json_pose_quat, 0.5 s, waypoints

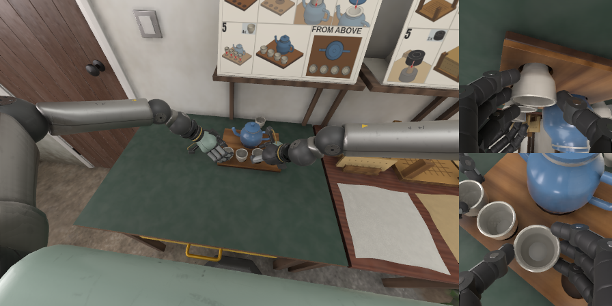R 563 -56 848, 51 42 -75, 64 -77 0, 46, tips 0 -31 145, 23 25 146, 0 33 147, -23 26 146. L 571 84 835, 18 -63 -75, 96 27 1, 46, tips 0 31 145, 23 -25 146, 0 -32 147, -23 -24 146. Base. Camera 130 10 1383, 62 8 -78, 13 -99 0
{"right": {"position": [0.563, -0.056, 0.848], "rotation": [0.120, -0.878, -0.320, -0.335], "gripper": 0.046, "thumb": [0.000, -0.031, 0.145], "index": [0.023, 0.025, 0.146], "middle": [0.000, 0.033, 0.147], "ring": [-0.023, 0.026, 0.146]}, "left": {"position": [0.571, 0.084, 0.835], "rotation": [0.281, 0.568, 0.744, -0.211], "gripper": 0.046, "thumb": [0.000, 0.031, 0.145], "index": [0.023, -0.025, 0.146], "middle": [0.000, -0.032, 0.147], "ring": [-0.023, -0.024, 0.146]}, "base": [0.000, 0.000, 0.000]}

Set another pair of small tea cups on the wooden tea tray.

{"right": {"position": [0.563, -0.056, 0.843], "gripper": 0.031, "thumb": [0.000, -0.024, 0.143], "index": [0.023, 0.026, 0.146], "middle": [0.000, 0.024, 0.145], "ring": [-0.023, 0.023, 0.145]}, "left": {"gripper": 0.031, "thumb": [0.000, 0.025, 0.144], "index": [0.023, -0.024, 0.146], "middle": [0.000, -0.025, 0.146], "ring": [-0.023, -0.025, 0.146]}}
